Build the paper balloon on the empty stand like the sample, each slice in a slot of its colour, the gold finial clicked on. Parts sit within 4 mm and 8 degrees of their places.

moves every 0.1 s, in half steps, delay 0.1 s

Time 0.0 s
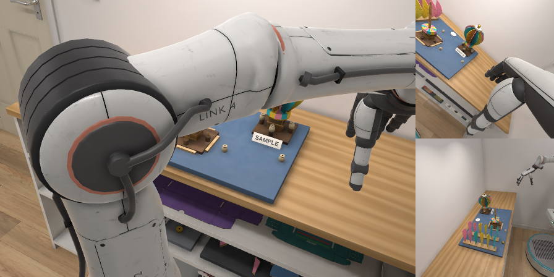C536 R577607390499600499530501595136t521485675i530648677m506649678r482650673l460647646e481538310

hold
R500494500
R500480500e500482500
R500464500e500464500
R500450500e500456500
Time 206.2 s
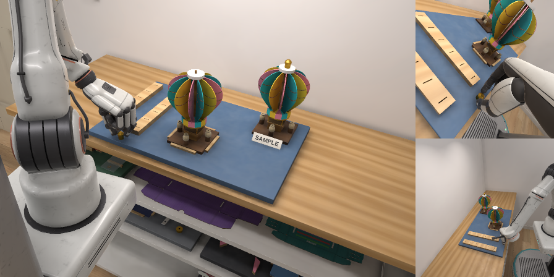C536 R439676497501600499599499488007t521545676i522585678m509562606r486557594l470555585e419529436

Rt501505499i501494498m500500496r500501497l500500497
Rt502510497i502491496m500499495r500500496l501500496
Ri501492497m500500495r500500496l501501496
R502494500t501511497i501491497m500500495r500500496l501501496
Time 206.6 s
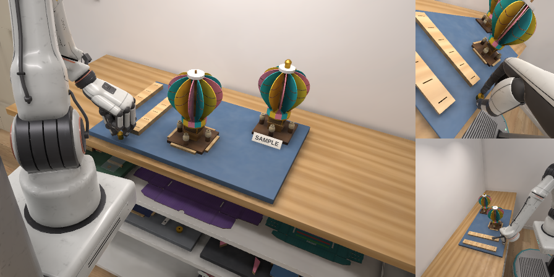C536 R438676497501600499599499488006t521545677i523583678m509562602r486557591l470556582e419529436

R502486500i501491498m500500496r500500496l501501496
R501472498m500500496r500501496l501501497
R501466498m500500496r499501496l500501497
R501476498
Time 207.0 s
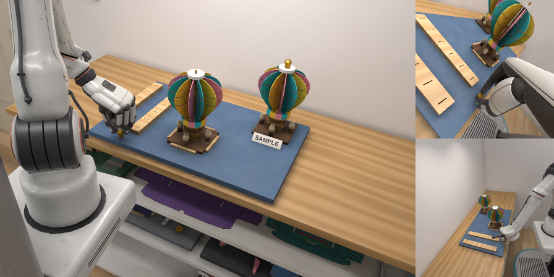C536 R439673497500600499599499488006t522546676i522583678m509562597r486557586l470557577e420528433

Rm500500496r499501496l500501497
hold
Rm500500496r500501497l500501497
Rm500501497r500502498l500501498
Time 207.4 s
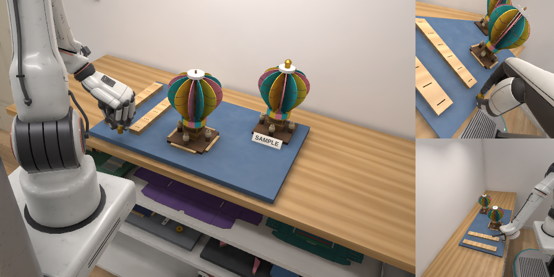C536 R439670497500600499599499488006t522546676i522583678m509563593r486558582l469558574e420527431

hold
hold
hold
hold
R510488499500504500500t501515496i502487496r500501499
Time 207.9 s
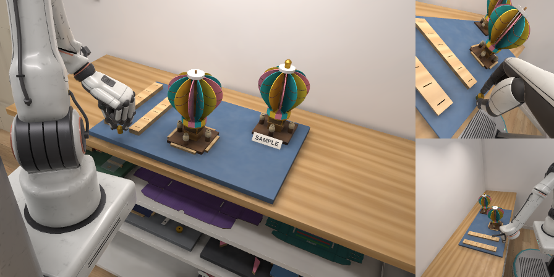C536 R439670497501600499599499488006t522546676i522583678m509564590r486560580l469559572e420527431

R521472501500510500500i502486496m500500499
R538448505500518500500t502516495
R551430508500524498500
R562414507500530498500
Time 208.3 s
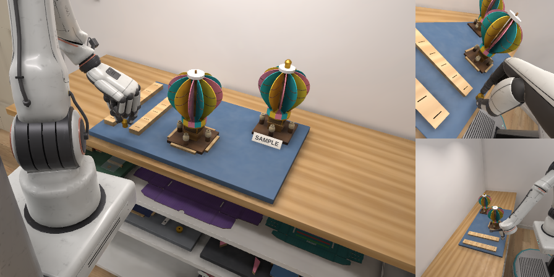C536 R444662498501600499598499478005t522547676i522583679m510564589r486561579l469559572e423525429

R566406508500534498500i503485495
R570402507498534500500
R574402508498534500500
R574404506500534498500
